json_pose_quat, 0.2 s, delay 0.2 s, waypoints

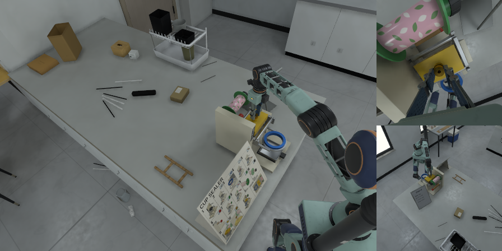R 536 344 274, -1 -1 -100, 71 -70 0, 29. Base. Camera -302 489 1243, 60 17 -78, 13 -98 -11
{"arm": {"position": [0.536, 0.344, 0.274], "rotation": [0.002, 0.922, 0.386, -0.005], "gripper": 0.029}, "base": [0.000, 0.000, 0.000]}

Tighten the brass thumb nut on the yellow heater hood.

{"arm": {"rotation": [0.003, 0.923, 0.385, -0.004], "gripper": 0.039}}
